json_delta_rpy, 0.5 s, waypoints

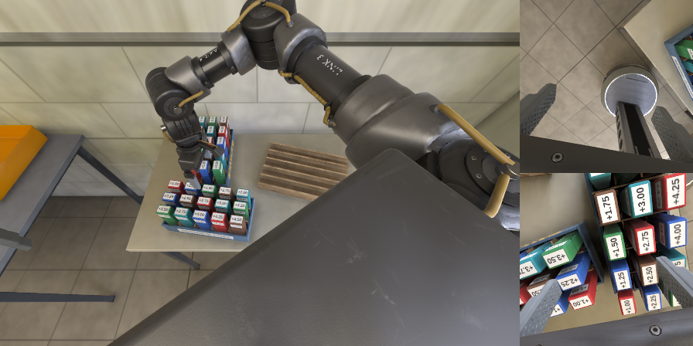R 510 -91 1077, 1 0 -100, -74 68 -1, 110. L 431 329 1237, 0 0 -100, 0 -100 0, 110. Base. Head -35 57. Camera 108 -40 1620, 44 -31 -84, -57 -82 0

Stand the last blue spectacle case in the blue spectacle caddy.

{"right": {"position": {"x": -17.5, "y": -67.0, "z": 8.6}, "rotation": {"roll": -0.2, "pitch": 0.4, "yaw": -0.1}}, "left": {"position": {"x": -0.2, "y": 0.6, "z": -0.1}}}
